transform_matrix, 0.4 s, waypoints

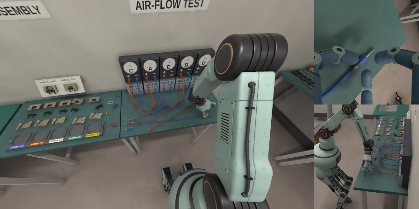R 394 -238 48, 0 -62 -79, -87 -39 31, 27, tips 0 -22 133, 18 11 133, -18 11 133. Base. Head -10 54. Camera 46 197 693, 58 -10 -81, -17 -98 0
matrix: 0.499 -0.867 0.000 0.394 -0.683 -0.393 -0.616 -0.238 0.534 0.307 -0.788 0.048; gripper: 0.027; thumb: 0.000 -0.022 0.133; index: 0.018 0.011 0.133; middle: -0.018 0.011 0.133
base: 0.000 0.000 0.000
head: -0.175 0.943

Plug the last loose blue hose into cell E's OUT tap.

matrix: 0.500 -0.866 0.003 0.391 -0.681 -0.396 -0.617 -0.239 0.535 0.306 -0.787 0.045; gripper: 0.024; thumb: 0.000 -0.019 0.132; index: 0.016 0.009 0.132; middle: -0.016 0.009 0.132
head: -0.177 0.940
